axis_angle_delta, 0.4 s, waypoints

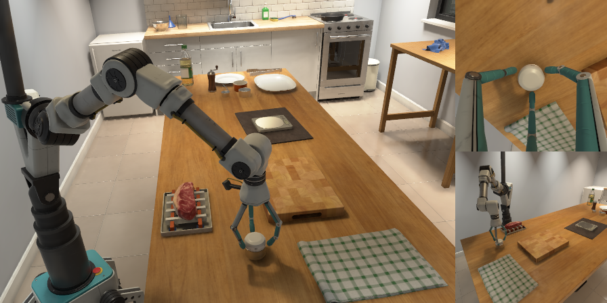R 344 -759 56, 0 0 -100, 99 -13 0, 71, tips 0 -42 198, 36 20 199, -34 23 199. Base. Camera -251 -1321 783, 59 66 -47, 73 -69 -4

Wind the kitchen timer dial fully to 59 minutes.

position: 3.6 -1.2 7.8; rotation: 0.00 0.00 1.00 5.2; gripper: 10.0; thumb: 0.0 -1.4 0.1; index: 1.3 0.8 0.0; middle: -1.4 0.6 0.0
base: 0.0 0.1 0.0
